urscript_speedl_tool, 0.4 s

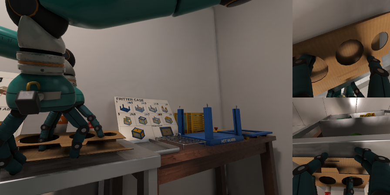R -178 70 254, -9 94 32, -88 7 -46, 66, tips 0 -42 146, 12 41 146, -12 41 147. L -205 62 387, 20 98 3, 97 -20 9, 126, tips 0 75 146, 12 -74 147, -12 -74 146. Base. Head 15 -8. Camera 93, 0 -14 99, 100 0 0

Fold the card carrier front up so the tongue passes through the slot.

speedl(in_tool([-0.011, -0.002, -0.020, 0.03, -0.48, 0.03]), a=5) # right
rq_move(124) # right
set_thumb([0.000, 0.000, 0.000]) # right
set_index([0.000, 0.002, 0.003]) # right
set_middle([0.000, 0.000, 0.000]) # right
speedl(in_tool([0.000, 0.000, 0.000, 0.00, 0.00, 0.00]), a=5) # left
rq_move(19) # left
set_thumb([0.000, 0.000, 0.000]) # left
set_index([0.000, 0.000, 0.000]) # left
set_middle([0.000, 0.000, 0.000]) # left
set_base([0.000, 0.000, 0.000])
set_head([0.00, 0.00])
